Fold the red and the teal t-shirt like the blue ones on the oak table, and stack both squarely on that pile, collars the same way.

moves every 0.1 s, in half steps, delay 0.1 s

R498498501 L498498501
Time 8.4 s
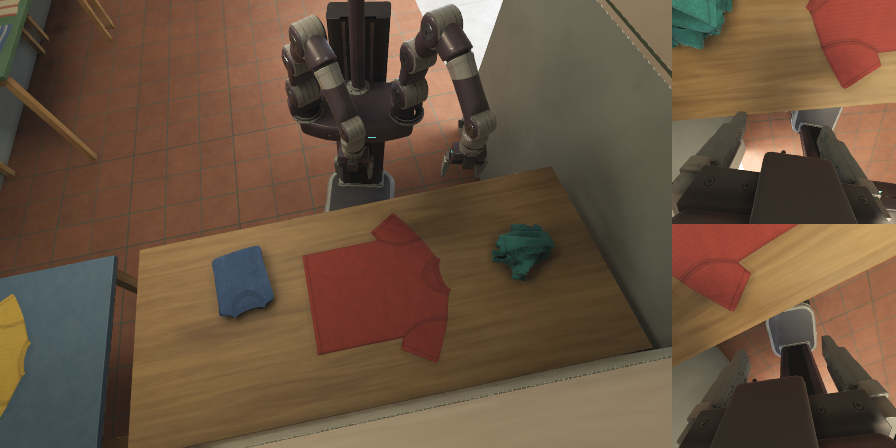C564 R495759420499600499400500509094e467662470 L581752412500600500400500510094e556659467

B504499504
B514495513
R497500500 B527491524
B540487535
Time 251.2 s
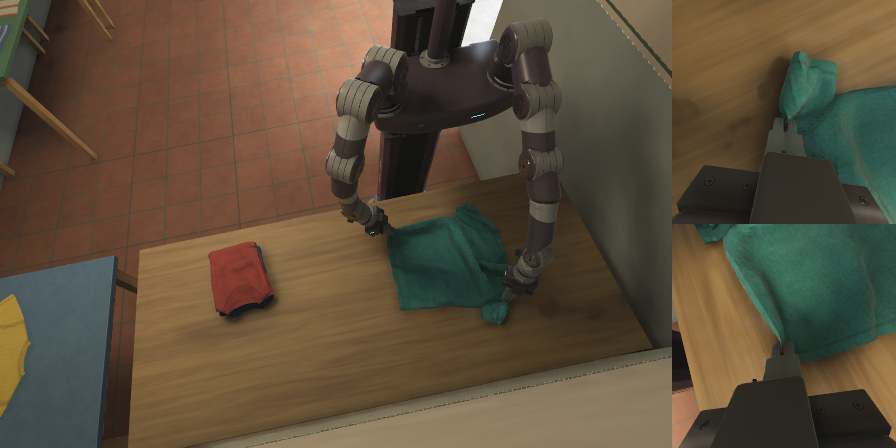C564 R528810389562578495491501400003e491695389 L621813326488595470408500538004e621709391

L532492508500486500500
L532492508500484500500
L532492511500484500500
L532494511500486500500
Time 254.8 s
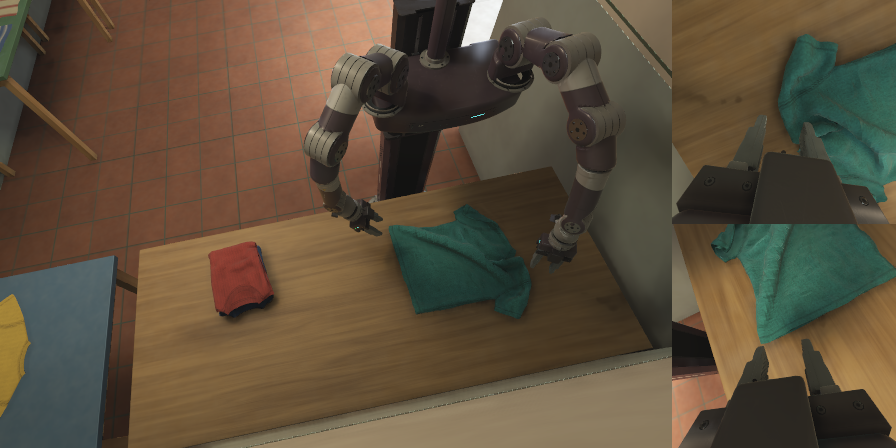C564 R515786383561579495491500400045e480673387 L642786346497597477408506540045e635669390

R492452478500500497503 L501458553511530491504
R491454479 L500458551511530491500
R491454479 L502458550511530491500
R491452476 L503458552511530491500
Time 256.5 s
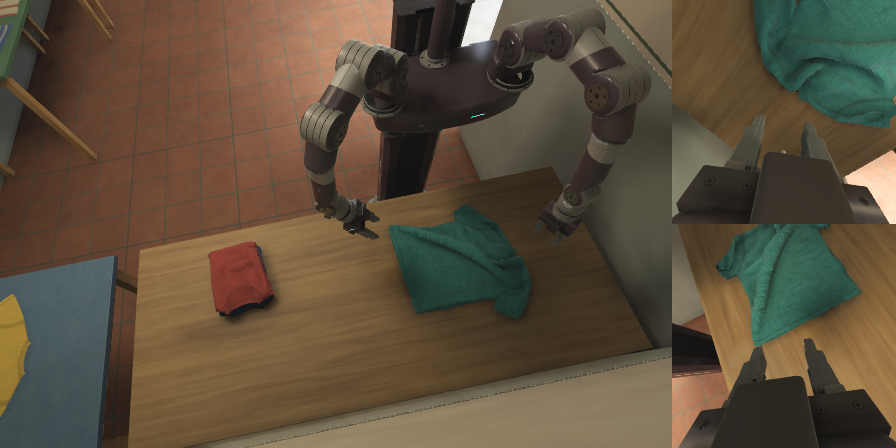C564 R511769373562578495491501400051e481655385 L643770364502600490431508572049e635647394

B487502545
B484503557
B482503564
B481503567
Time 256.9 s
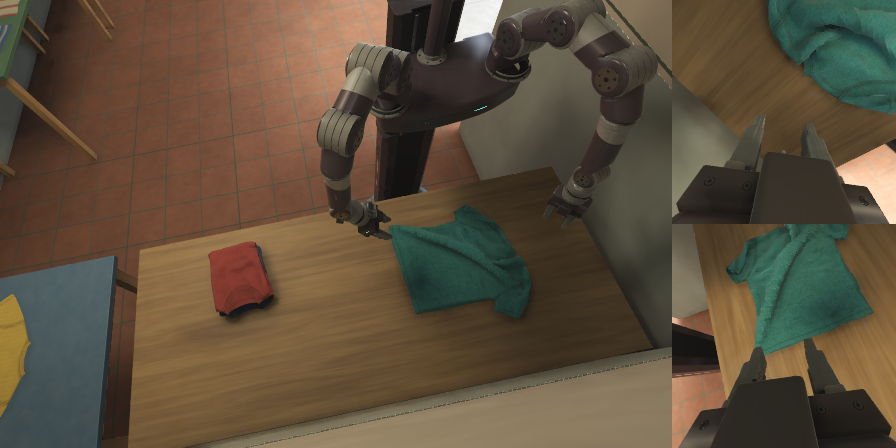C564 R524769373562578503504501400051e492655381 L656770381503600491422508562049e643647410

B482503566
B483503560
B486502551
B490502538
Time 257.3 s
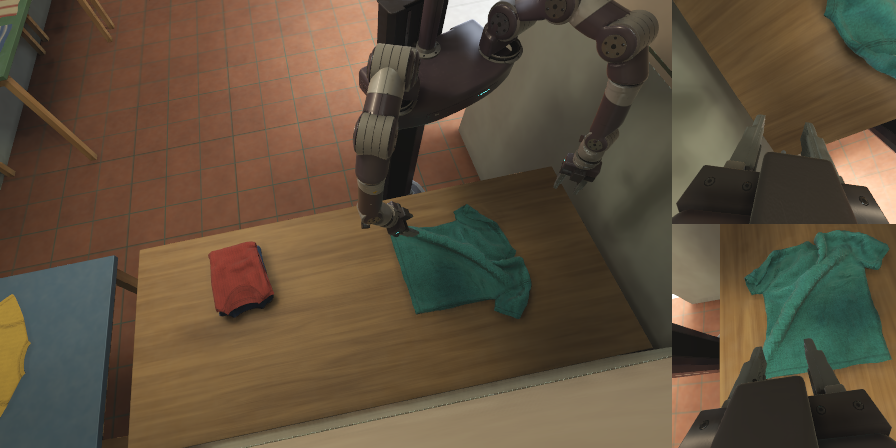C564 R541768375560578514522501403051e510655377 L670770406504599491412508548049e653647435

B494501524
hold
hold
B500500500
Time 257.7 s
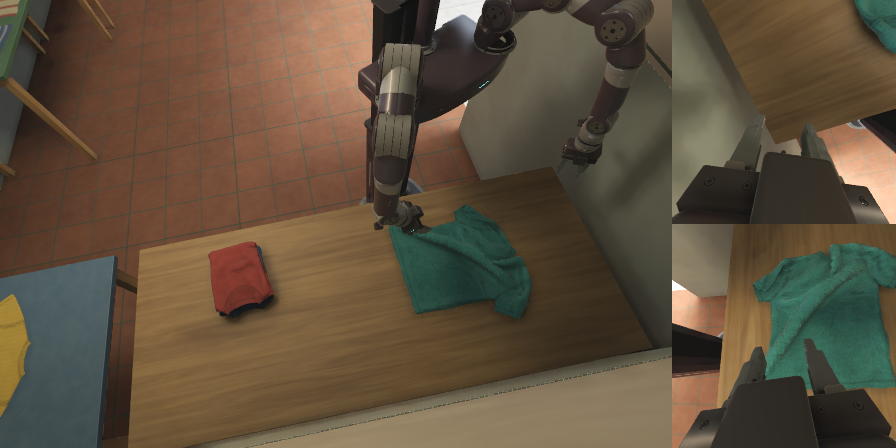C564 R550768377558579520532501405051e518655376 L675770422505599491408508538049e655647445

R498504501 L498504501
R499516506e500520500 L499516506e500520500
R499532506e502534499 L499532506e500536500
R500544503e502546499 L500546503e502548499
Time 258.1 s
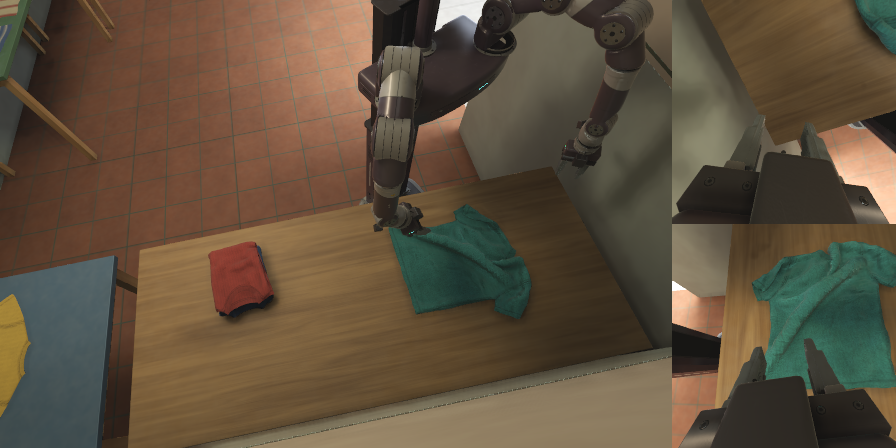C564 R550771377559578521532501405051e518657376 L675772421506599492408508538049e655649445

R500546500e502548499 L500548500e502550499
R500546500e502546499 L501546502e502546499
R501540502e502542499 L500540503e502542499
R500534503e503538500 L498534504e500538500
